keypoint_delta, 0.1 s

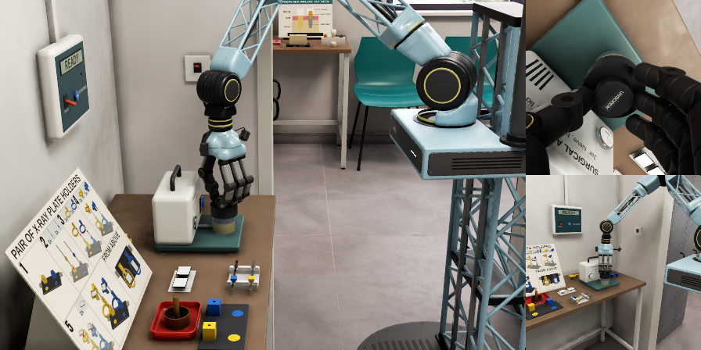R -108 668 1666, 0 100 0, 74 -1 -67, 37, tips 0 -31 176, 30 28 178, 0 30 178, -30 26 178. Base. Camera 787, 0 35 94, 100 1 0

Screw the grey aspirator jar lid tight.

R501502501524500502472501502t500527490i500485496m500485496r500488496 B500500500
